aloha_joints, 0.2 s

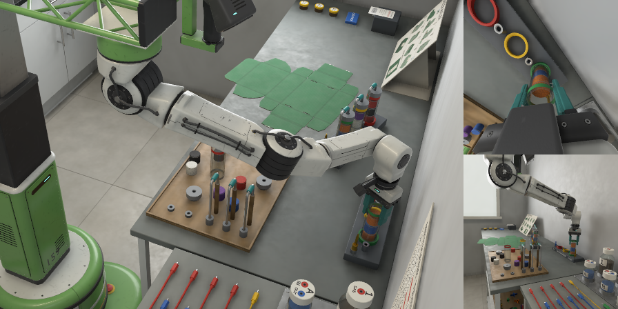R joints -1 73 -94 57 77 -77 -1, 930 270 933, 0 0 -100, 88 -48 0, 47. Torso joints 549. Base. Camera 939 -976 2121, -26 71 -65, 92 38 6
[-0.016, 1.269, -1.643, 1.000, 1.348, -1.350, -0.023, 0.50, 0.549, 0.000, 0.000, 0.000]

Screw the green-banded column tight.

[-0.025, 1.247, -1.598, 0.981, 1.311, -1.373, 0.494, 0.45, 0.549, 0.000, 0.000, 0.000]
